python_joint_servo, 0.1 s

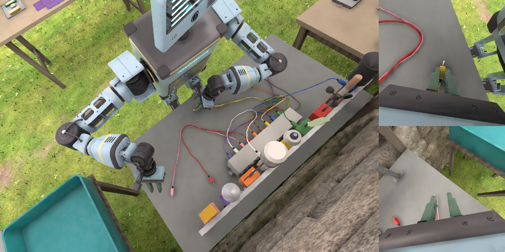R joints 115 86 -91 128 60 -84 82, 443 -468 138, 38 -31 -87, -63 -78 0, 26. L joints 88 19 -90 132 68 -71 -9, 212 -54 36, -25 -43 -87, -87 49 0, 13. Torso joints 414. Base. Camera 681 -303 972, -40 14 -90, 61 78 -16
right.servo_j([2.015, 1.509, -1.587, 2.226, 1.044, -1.471, 1.425])
right.gripper.move(0.026)
left.servo_j([1.532, 0.324, -1.578, 2.306, 1.187, -1.239, -0.152])
left.gripper.move(0.013)
torso.move(0.414)
base.move(0.000, 0.000, 0.000)

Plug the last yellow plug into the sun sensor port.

left.servo_j([1.608, 0.326, -1.477, 2.355, 1.276, -1.290, -0.040])
left.gripper.move(0.000)
